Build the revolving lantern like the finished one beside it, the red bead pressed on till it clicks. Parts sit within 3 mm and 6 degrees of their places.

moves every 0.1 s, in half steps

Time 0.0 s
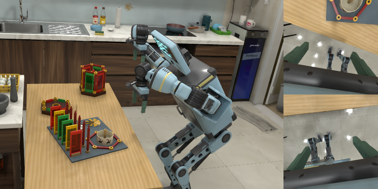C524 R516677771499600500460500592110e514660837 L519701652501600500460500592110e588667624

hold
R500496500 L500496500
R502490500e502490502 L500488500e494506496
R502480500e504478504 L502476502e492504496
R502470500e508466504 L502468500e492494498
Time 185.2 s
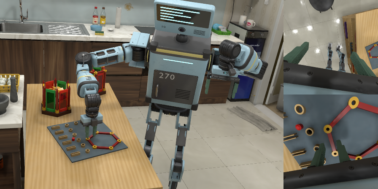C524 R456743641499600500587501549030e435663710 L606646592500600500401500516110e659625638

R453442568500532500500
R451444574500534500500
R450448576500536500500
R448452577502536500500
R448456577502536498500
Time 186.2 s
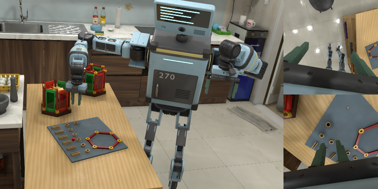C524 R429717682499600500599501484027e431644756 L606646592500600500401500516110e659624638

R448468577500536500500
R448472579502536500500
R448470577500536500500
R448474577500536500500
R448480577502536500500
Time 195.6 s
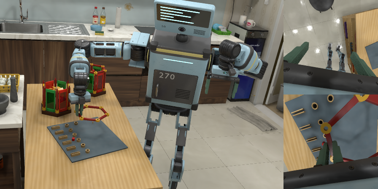C524 R436723660499600500588501548011e429652733 L606646592500600500401500516110e659624638

R435456567500506500500
R435458567500506500500
R435460567500506500500
R431464567500506500500e509486564
R431466569502506500500
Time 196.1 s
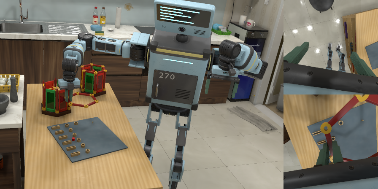C524 R420713677499600499590501543011e431646752 L606646592500600500401500516110e659624638

R433468569502506500500
R431468569500508500500
R431470569500508500500
R431472571500506500500
R431476571502506500500
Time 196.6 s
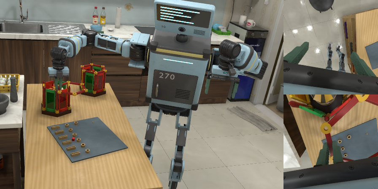C524 R399704699500600500593500537011e434642765 L606646592500600500401500516110e659624638

R429478569502506500500e511500526
R429480571500506502500e509502522
R427484573500508502500e507500516
R429490573500508500500e500500504
R431500571500506500500
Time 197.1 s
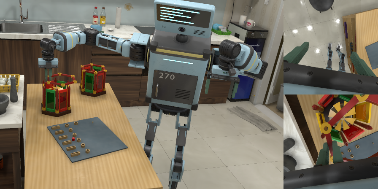C524 R380700718500600499595500531011e436642770 L606646592500600500401500516110e659625638

R441516559500506502500
R456530544
R475532523502502500500
R492528508
R500516500
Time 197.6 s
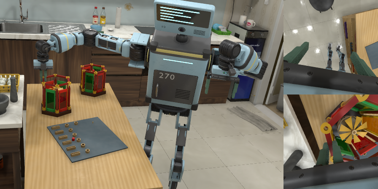C524 R372707726500600500596500528011e436643768 L606646592500600500401500516110e659625638

hold
R500500500
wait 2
R502504500
R502508500
R502510500
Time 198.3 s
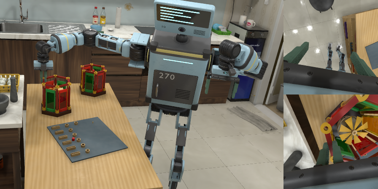C524 R372708726500600500596500528011e436643768 L606646592500600500401500516110e659625638

R500508500
R500508500
R500510500
R500510500
R500510500
